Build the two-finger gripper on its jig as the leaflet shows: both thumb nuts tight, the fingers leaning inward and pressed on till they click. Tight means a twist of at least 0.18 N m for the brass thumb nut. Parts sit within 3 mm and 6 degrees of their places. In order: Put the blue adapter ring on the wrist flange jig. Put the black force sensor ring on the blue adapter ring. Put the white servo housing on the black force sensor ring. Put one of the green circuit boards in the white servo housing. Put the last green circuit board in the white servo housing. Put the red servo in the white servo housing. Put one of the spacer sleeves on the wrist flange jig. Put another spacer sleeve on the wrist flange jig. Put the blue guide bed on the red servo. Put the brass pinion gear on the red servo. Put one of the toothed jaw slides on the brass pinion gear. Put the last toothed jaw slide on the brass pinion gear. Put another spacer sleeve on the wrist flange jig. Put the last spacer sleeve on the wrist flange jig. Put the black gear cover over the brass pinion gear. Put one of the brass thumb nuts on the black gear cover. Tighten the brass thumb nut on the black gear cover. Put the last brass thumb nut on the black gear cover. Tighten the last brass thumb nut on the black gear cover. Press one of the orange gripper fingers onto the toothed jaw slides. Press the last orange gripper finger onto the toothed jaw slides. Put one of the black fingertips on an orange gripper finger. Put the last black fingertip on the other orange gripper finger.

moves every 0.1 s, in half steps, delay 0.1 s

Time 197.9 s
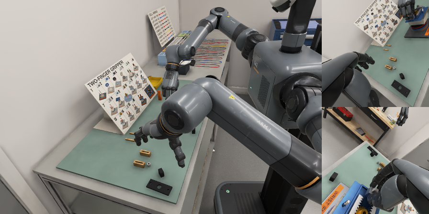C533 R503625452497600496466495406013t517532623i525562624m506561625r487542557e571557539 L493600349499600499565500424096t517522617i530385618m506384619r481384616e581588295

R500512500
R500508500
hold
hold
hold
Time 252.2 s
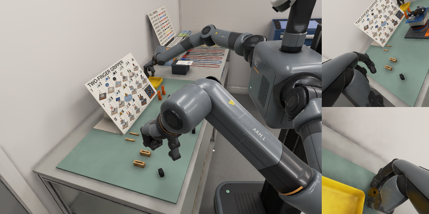C533 R464656593495600502419495558021t517526623i525564625m506562625r487540567e561578538 L493600350500600500565500424032t517487609i527421610m506456575r487460567e576598298

Rt502518495i499491497m500494497r500500497
Rt503523493i499489496m500491496
R500498500t502521494r500500497
R500488500t502520494m500492497r500500497
R500476500r500500497
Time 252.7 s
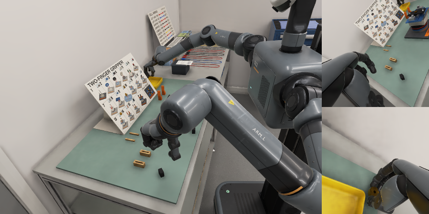C533 R464655593495600502419495558016t516530623i525563624m506562624r487540563e562578538 L493600350500600500565500424032t517487609i527421610m506456575r487460567e576598298

R500464500r500500497
R500458500
R500458500r500501497
R500468500
R498482499
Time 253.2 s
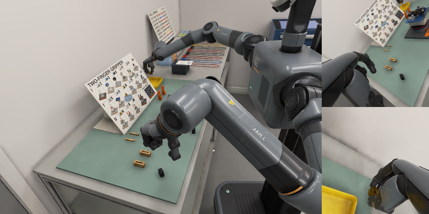C533 R464647593495600503419495559017t516530623i525563624m506562624r487541559e564574539 L493600350500600500565500424032t517487609i527421610m506456575r487460567e576598298

Rr500501499
hold
hold
R500498500 L500498500
R500490500e496486498 L500490500e497494501
R500478500e498474499 L501480498e499482502
